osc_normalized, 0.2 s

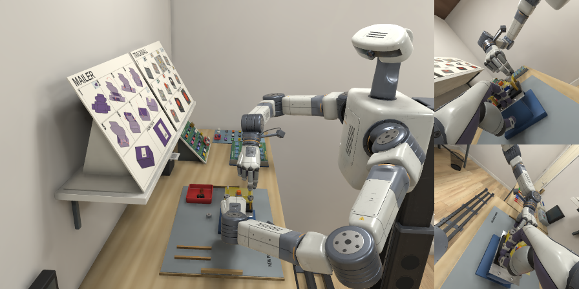R 422 -20 993, -1 1 -100, 6 100 1, 4, tips 18 36 124, 22 49 123, 7 61 126, -10 43 56, -22 41 51. L 468 103 935, 2 -59 -81, -1 81 -59, 26, tips 15 -26 124, 24 -67 125, 7 -68 125, -10 -40 66, -22 -39 59. Base. Camera 471 1118 1579, 6 -93 -36, -100 -8 2

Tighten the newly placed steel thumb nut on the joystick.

[0.014, -0.006, 0.000, -0.006, -0.005, 0.001, 0.81, 0.006, -0.041, 0.004, 0.006, 0.027, 0.000, 0.009, 0.041, 0.006, 0.000, 0.000, 0.000, 0.000, 0.000, 0.000, 0.000, 0.000, 0.000, 0.000, 0.000, 0.000, 0.76, 0.000, 0.000, 0.000, 0.000, 0.000, 0.000, 0.000, 0.000, 0.000, 0.000, 0.000, 0.000, 0.000, 0.000, 0.000, 0.000, 0.000, 0.000]
